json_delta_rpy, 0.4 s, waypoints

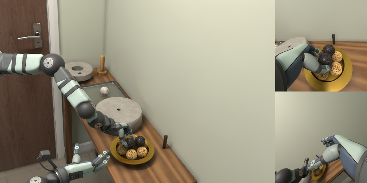R 515 -218 290, 32 95 5, 95 -31 -3, 81, tips 13 -10 103, 18 89 104, 3 90 105, -11 90 102. L 670 51 91, 49 -28 -83, -50 -87 0, 27, tips 13 -11 105, 13 -65 105, 5 -38 55, -8 -35 50. Base. Camera 520 -959 974, 14 84 -52, 99 -10 9

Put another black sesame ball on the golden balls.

{"right": {"position": {"x": 0.0, "y": -0.3, "z": -0.1}, "rotation": {"roll": -0.1, "pitch": -0.1, "yaw": 0.0}}, "left": {"position": {"x": 0.1, "y": -0.6, "z": -3.1}, "rotation": {"roll": 0.3, "pitch": -0.3, "yaw": 0.1}, "grip": 0.37, "thumb": {"thumb_x": 0.0, "thumb_y": 1.0, "thumb_z": 0.0}, "index": {"index_x": 0.0, "index_y": -1.0, "index_z": 0.0}, "middle": {"middle_x": 0.0, "middle_y": 0.0, "middle_z": -0.1}, "ring": {"ring_x": 0.0, "ring_y": 0.0, "ring_z": -0.1}}, "base": {"forward": -0.2, "left": 0.6, "turn_left": 0.0}}
